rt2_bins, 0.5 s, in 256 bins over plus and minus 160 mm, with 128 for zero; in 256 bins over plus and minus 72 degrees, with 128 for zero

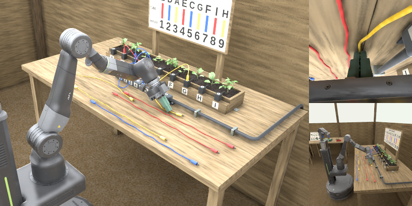R 578 -234 18, 12 -63 -77, 98 18 0, 1. Base. Camera -504 -1163 866, 63 59 -50, 70 -71 4

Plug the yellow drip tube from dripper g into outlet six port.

0 127 128 134 126 128 131 200 128 128 128
